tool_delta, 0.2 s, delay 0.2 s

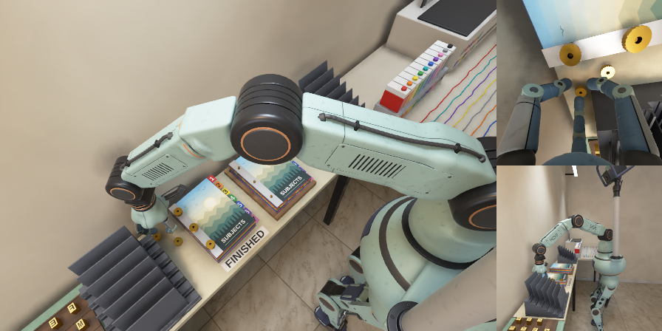R -291 756 329, -3 100 1, 5 1 -100, 28, tips 0 -22 146, 19 11 147, -20 11 147. Base. Camera 803, -5 82 57, 100 6 0

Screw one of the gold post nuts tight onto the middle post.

R481513493499502516499t500500500i500500500m500500500 B500500500
